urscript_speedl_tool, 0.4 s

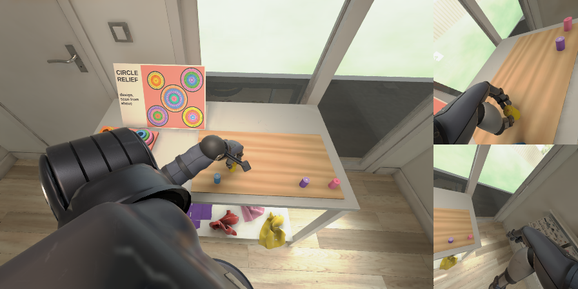R 405 262 143, 0 100 0, 75 0 66, 96, tips 15 -12 123, 21 106 124, 4 106 125, -13 107 122, -28 104 102. L 63 619 394, 1 100 -1, -59 0 -81, 19, tips 15 -29 124, 24 -63 126, 7 -63 125, -10 -41 57, -22 -41 52. Base. Head 49 52. Camera 712, 0 79 62, 100 0 0

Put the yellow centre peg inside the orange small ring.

speedl(in_tool([0.000, 0.000, 0.000, 0.00, 0.00, 0.00]), a=5) # right
rq_move(0) # right
set_thumb([0.000, 0.000, 0.000]) # right
set_index([0.000, 0.000, 0.000]) # right
set_middle([0.000, 0.000, 0.000]) # right
set_ring([0.000, 0.000, 0.000]) # right
set_little([0.000, 0.000, 0.000]) # right
speedl(in_tool([-0.230, 0.010, -0.017, 0.01, 0.02, -0.55]), a=5) # left
rq_move(243) # left
set_thumb([0.000, 0.000, 0.000]) # left
set_index([0.000, 0.000, 0.000]) # left
set_middle([0.000, 0.000, 0.000]) # left
set_ring([0.000, -0.007, -0.003]) # left
set_little([-0.001, -0.002, -0.004]) # left
set_base([0.000, 0.000, 0.000])
set_head([0.00, 0.00])
